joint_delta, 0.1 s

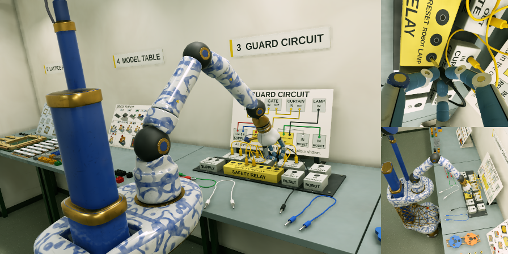R joints 3 39 -14 103 31 15 -27, 622 -134 847, 42 -10 -90, 88 -19 43, 12, tips 0 -17 145, 12 3 146, -13 3 147. Torso joints 500. Base. Camera -553 -697 1322, 73 64 -24, 63 -77 -12

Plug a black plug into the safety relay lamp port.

R506506507500502492496488i492499497m509499497 B500500500
